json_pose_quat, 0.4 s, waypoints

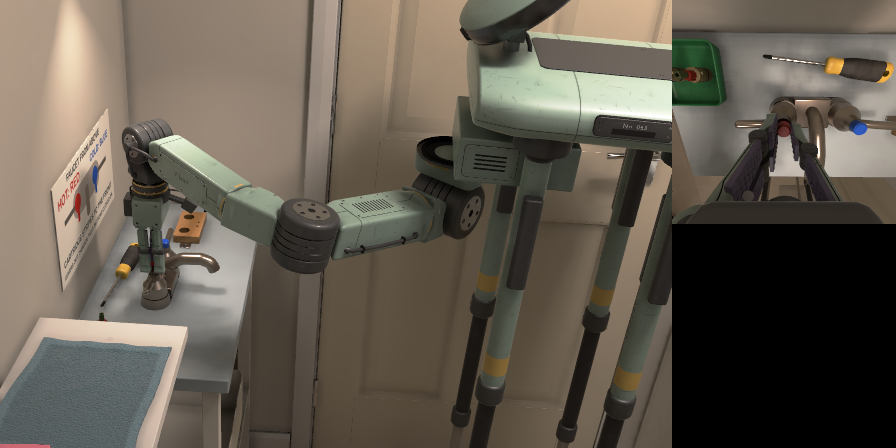R 759 83 95, 0 0 -100, 9 -100 0, 16. Camera 331 1394 954, 6 -87 -49, -99 -10 6
{"arm": {"position": [0.759, 0.083, 0.095], "rotation": [0.000, -0.999, -0.046, 0.000], "gripper": 0.016}}

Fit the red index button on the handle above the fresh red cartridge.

{"arm": {"position": [0.758, 0.084, 0.083], "gripper": 0.000}}
